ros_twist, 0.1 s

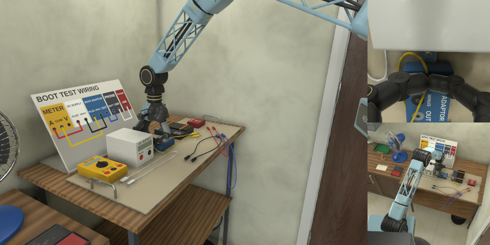R 807 -299 43, 1 -2 -100, 96 -29 2, 0, tips 0 -12 158, 30 111 168, 0 7 161, -30 111 168. Base. Camera 449 605 452, 24 -92 -32, -97 -26 0

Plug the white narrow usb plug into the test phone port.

twist: {linear: {x: -0.049, y: -0.041, z: 0.129}, angular: {x: 0.00, y: 0.00, z: 0.09}}
gripper: {position: 0.000}
thumb: {thumb_x: 0.000, thumb_y: 0.000, thumb_z: 0.000}
index: {index_x: 0.000, index_y: 0.000, index_z: 0.000}
middle: {middle_x: 0.000, middle_y: 0.000, middle_z: 0.000}
ring: {ring_x: 0.000, ring_y: 0.000, ring_z: 0.000}
cmd_vel: {linear: {x: 0.000, y: 0.000}, angular: {z: 0.00}}
